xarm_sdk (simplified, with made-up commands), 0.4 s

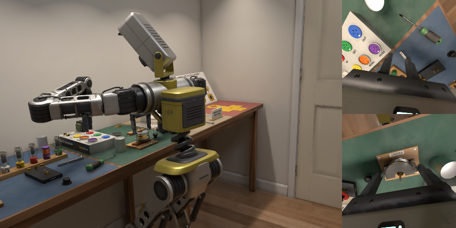R 284 -50 85, -5 -1 -100, -14 99 0, 100. L 329 232 147, 0 0 -100, -62 79 0, 34. Base. Camera -937 914 501, 70 -68 -21, -70 -71 -4
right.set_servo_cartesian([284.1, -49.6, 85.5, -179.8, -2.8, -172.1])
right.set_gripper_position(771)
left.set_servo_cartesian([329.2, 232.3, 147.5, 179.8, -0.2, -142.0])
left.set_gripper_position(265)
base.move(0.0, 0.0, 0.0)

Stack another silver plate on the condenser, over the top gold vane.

right.set_servo_cartesian([283.6, -49.6, 63.9, -179.8, -0.5, -172.1])
right.set_gripper_position(709)
left.set_servo_cartesian([329.6, 232.4, 147.1, 179.8, -0.2, -142.0])
base.move(0.1, 0.0, 0.0)
